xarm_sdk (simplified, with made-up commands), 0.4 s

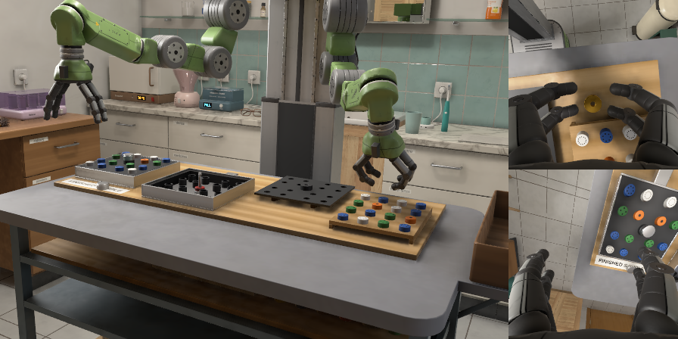R 580 -365 171, 0 0 -100, -26 97 0, 126, tips 18 -74 147, 18 74 147, -18 74 147, -18 -74 147. L 359 425 54, -37 5 -93, 14 99 0, 42, tips 18 29 130, 18 -29 130, -18 -29 131, -18 29 130. Base. Camera 1613 719 390, -86 -45 -24, -47 88 3
right.set_servo_cartesian([580.4, -365.2, 171.4, 180.0, -0.2, -165.1])
right.set_gripper_position(850)
right.move_thumb(18.4, -73.8, 146.7)
right.move_index(18.4, 73.7, 146.7)
right.move_middle(-18.4, 73.7, 146.7)
right.move_ring(-18.4, -73.7, 146.7)
left.set_servo_cartesian([359.0, 425.2, 53.7, 179.8, -21.7, 172.2])
left.set_gripper_position(280)
left.move_thumb(18.4, 28.7, 130.5)
left.move_index(18.4, -28.8, 130.4)
left.move_middle(-18.4, -29.0, 130.9)
left.move_ring(-18.4, 29.1, 130.3)
base.move(0.0, 0.0, 0.0)

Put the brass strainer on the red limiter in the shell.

right.set_servo_cartesian([581.2, -364.4, 171.3, 180.0, -0.1, -165.0])
left.set_servo_cartesian([358.5, 425.3, 34.1, 180.0, -21.8, 172.2])
left.set_gripper_position(279)
left.move_index(18.4, -28.9, 130.4)
left.move_middle(-18.4, -29.1, 130.8)
base.move(0.1, 0.0, 0.0)
